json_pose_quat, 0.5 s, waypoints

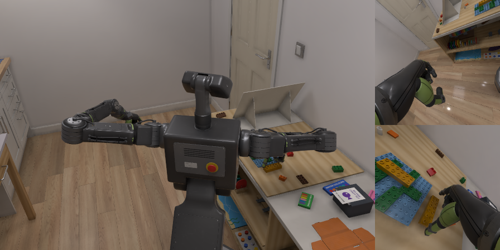R 365 -303 52, 0 0 -100, 56 -83 0, 72, tips 15 -12 123, 15 106 124, 6 43 74, -10 40 66, -22 39 60. L 279 423 231, 1 0 -100, -92 39 -1, 18, tips 17 -24 106, 17 -70 108, 7 -44 74, -10 -40 66, -21 -39 59. Base. Camera -1010 -209 1118, 82 22 -52, 23 -97 -5
{"right": {"position": [0.365, -0.303, 0.052], "rotation": [0.002, 0.957, 0.290, 0.001], "gripper": 0.072, "thumb": [0.015, -0.012, 0.123], "index": [0.015, 0.106, 0.124], "middle": [0.006, 0.043, 0.074], "ring": [-0.010, 0.040, 0.066], "little": [-0.022, 0.039, 0.060]}, "left": {"position": [0.279, 0.423, 0.231], "rotation": [0.005, -0.550, 0.835, -0.001], "gripper": 0.018, "thumb": [0.017, -0.024, 0.106], "index": [0.017, -0.070, 0.108], "middle": [0.007, -0.044, 0.074], "ring": [-0.010, -0.040, 0.066], "little": [-0.021, -0.039, 0.059]}, "base": [0.000, 0.000, 0.000]}

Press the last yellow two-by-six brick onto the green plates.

{"right": {"position": [0.366, -0.301, 0.030], "rotation": [0.001, 0.957, 0.289, 0.003], "gripper": 0.071, "middle": [0.006, 0.044, 0.074], "little": [-0.021, 0.039, 0.059]}, "left": {"rotation": [0.006, -0.547, 0.837, -0.003], "thumb": [0.018, -0.024, 0.107], "middle": [0.007, -0.043, 0.074], "ring": [-0.010, -0.040, 0.065]}, "base": [-0.001, 0.000, 0.000]}
